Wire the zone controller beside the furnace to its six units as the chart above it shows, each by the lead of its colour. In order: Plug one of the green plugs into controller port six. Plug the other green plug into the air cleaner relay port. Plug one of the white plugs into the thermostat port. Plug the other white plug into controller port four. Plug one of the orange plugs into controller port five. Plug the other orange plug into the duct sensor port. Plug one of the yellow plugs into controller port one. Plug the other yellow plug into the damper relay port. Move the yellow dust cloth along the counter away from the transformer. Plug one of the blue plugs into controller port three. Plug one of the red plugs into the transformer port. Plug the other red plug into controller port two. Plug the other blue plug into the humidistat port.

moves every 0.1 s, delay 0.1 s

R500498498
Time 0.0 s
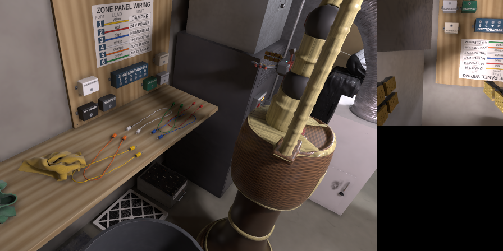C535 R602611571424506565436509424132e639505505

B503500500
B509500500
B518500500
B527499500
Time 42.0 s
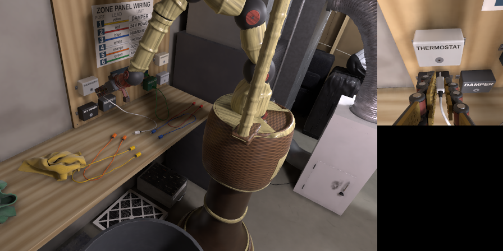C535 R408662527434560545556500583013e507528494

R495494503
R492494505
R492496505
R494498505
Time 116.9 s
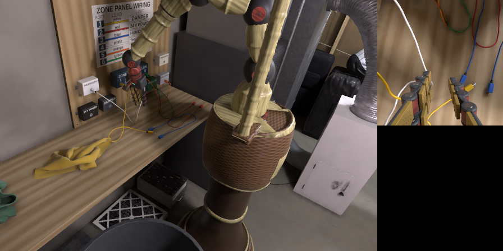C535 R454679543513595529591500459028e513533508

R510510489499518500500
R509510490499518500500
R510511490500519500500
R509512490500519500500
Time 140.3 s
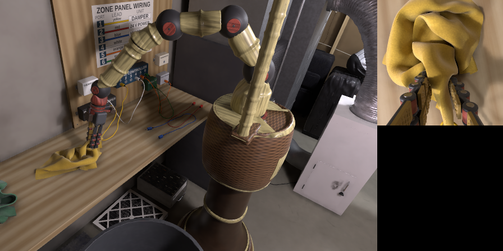C535 R405707484482596480426500567030e491563495

R503473495
R503471495
R503472495
R503477496
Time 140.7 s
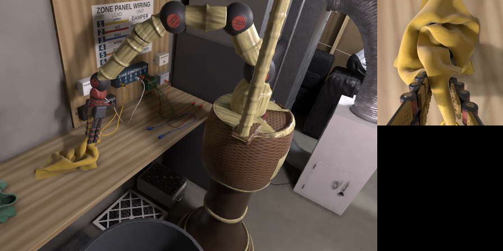C535 R406698482482596481426500567030e493556494

R502483497
R502491499
hold
R501498500
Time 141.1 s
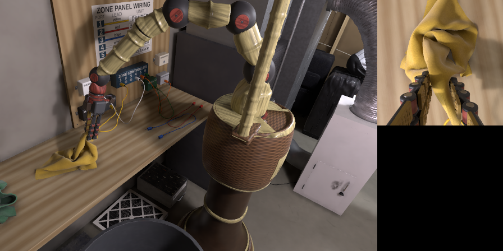C535 R406691481482597481426500567030e496551493

hold
hold
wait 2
R502504501500500500540
R501510501
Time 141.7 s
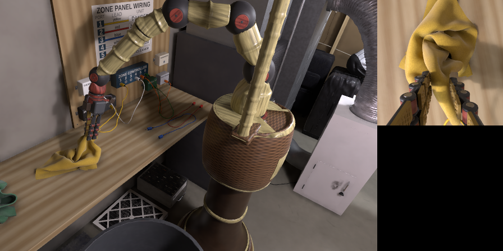C535 R406691481482597481426500567030e495551493

R501515501
R501515500
R502512500
R502507500
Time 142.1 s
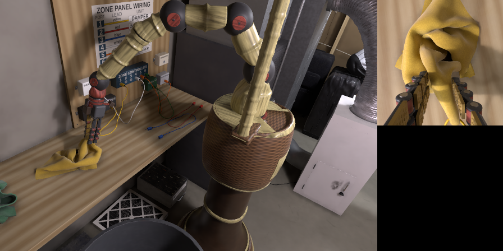C535 R406698481483597481426500567042e493555493

hold
R502497501
R502490501
R502485500
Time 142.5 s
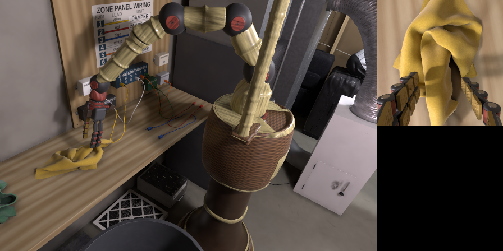C535 R406700481483597481426500567070e493557493

R502479500
R501476498
R496479490500503500500
R491486480499506501500
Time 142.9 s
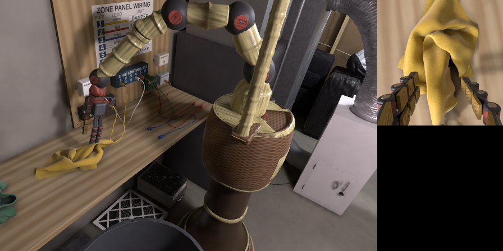C535 R406692480482596481426500567070e495551493

R486497470498509502500
R483506463498512502500
R482511461497514502500
R482511461497515503500
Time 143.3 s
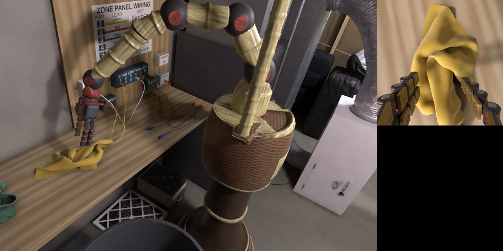C535 R399691469478596482435500576070e493553486

R483510464497514504500
R484509466498511504500
R488508473499507502500
R492505481
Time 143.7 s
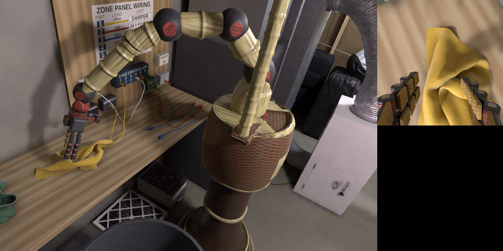C535 R391697454471594484451500587070e489560477

R496501491
hold
hold
R502498501
